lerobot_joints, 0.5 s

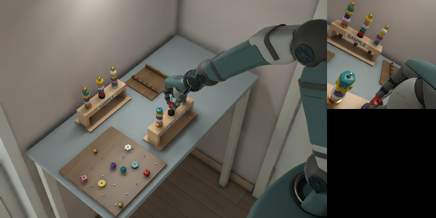R joints -5 18 122 2 11, 570 62 122, 1 11 -99, 100 -7 0, 6, tips 15 33 125, 15 63 126, 6 44 68. Torso joints 581. Base. Camera -91 673 1090, 51 -44 -74, -64 -76 2
{"j1.pos": -4.6, "j2.pos": 18.0, "j3.pos": 122.4, "j4.pos": 2.1, "j5.pos": 10.6, "grip.pos": 6, "thumb_x.pos": 15.4, "thumb_y.pos": 32.6, "thumb_z.pos": 124.5, "index_x.pos": 15.3, "index_y.pos": 62.9, "index_z.pos": 126.0, "middle_x.pos": 6.3, "middle_y.pos": 44.0, "middle_z.pos": 67.8, "t1.pos": 581.4, "forward.pos": 0.0, "left.pos": 0.0, "turn_left.pos": 0.0}

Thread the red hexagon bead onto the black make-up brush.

{"j1.pos": -4.8, "j2.pos": 21.1, "j3.pos": 122.4, "j4.pos": -0.6, "j5.pos": 7.7, "grip.pos": 10, "thumb_x.pos": 15.4, "thumb_y.pos": 29.0, "thumb_z.pos": 124.8, "index_x.pos": 14.5, "index_y.pos": 67.0, "index_z.pos": 125.7, "middle_x.pos": 6.2, "middle_y.pos": 44.0, "middle_z.pos": 68.4, "t1.pos": 581.4, "forward.pos": -0.3, "left.pos": 0.0, "turn_left.pos": 0.0}
